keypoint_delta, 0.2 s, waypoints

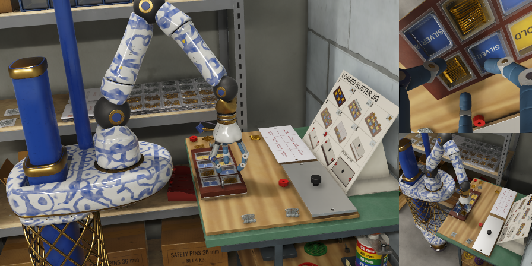R 46 689 1365, -1 100 0, 81 1 59, 56, tips 0 -36 147, 31 18 147, -31 18 147. Base. Camera 766, -3 39 92, 100 6 0

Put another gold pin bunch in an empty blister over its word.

R489489531505500510493498503t500503499i498499500m503498499 B500500500
